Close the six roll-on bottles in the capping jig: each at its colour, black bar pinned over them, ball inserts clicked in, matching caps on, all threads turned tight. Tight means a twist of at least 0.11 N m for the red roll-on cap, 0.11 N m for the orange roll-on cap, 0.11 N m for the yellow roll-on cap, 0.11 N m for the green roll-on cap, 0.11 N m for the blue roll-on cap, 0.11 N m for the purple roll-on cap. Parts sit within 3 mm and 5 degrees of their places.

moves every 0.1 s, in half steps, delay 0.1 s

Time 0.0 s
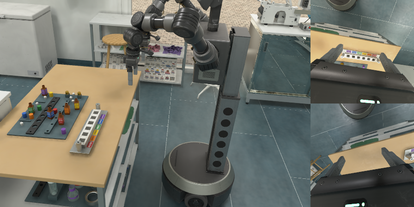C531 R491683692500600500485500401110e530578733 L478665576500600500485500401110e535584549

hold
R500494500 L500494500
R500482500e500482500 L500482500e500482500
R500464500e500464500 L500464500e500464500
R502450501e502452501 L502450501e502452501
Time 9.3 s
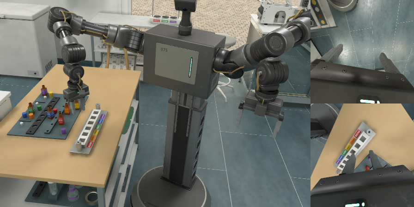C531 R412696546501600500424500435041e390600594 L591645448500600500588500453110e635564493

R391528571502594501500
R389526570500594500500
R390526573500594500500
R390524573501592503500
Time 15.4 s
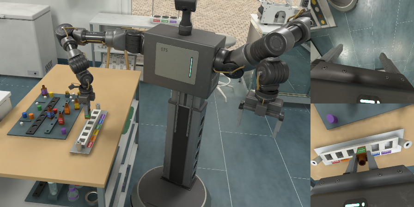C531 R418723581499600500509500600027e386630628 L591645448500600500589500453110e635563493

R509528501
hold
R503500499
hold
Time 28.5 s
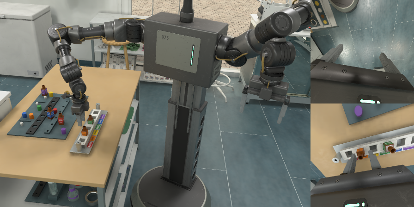C531 R411722559500600500513500599040e385622605 L591630448500600500589500453110e635548493

R396502582500516500500
R395502579502518501500
R395502579502518501500
R395502579499518502500
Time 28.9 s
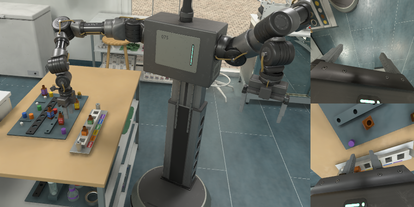C531 R390722575501600500524500597041e386619626 L591630448500600500588500453110e635548493

R395502579499518502500
R402504576500516500500
R412506568502514501500
R428510552502510501500
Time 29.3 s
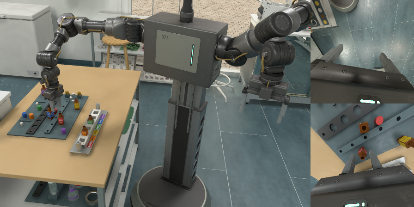C531 R369722591501600500536500593041e388618637 L591630448500600500589500453110e635548493

R450516535
R473516521499502502500
R490508508499502502500
hold
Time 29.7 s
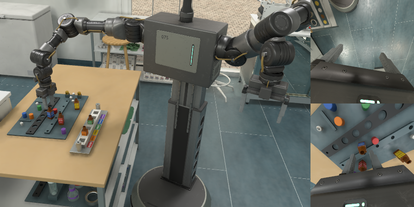C531 R358725599501600500540500592041e389619638 L591630448500600500589500453110e635548493

hold
hold
hold
hold
R500510500
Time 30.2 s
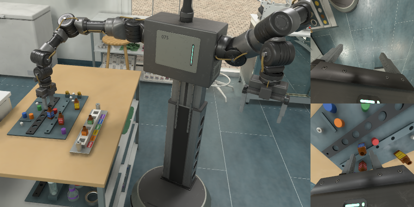C531 R358725599500600500540500591041e389619638 L591630448500600500589500453110e635548493

R500524500
R500540500500498500500
R501548498e491512469
R500544500500498500500e493510472
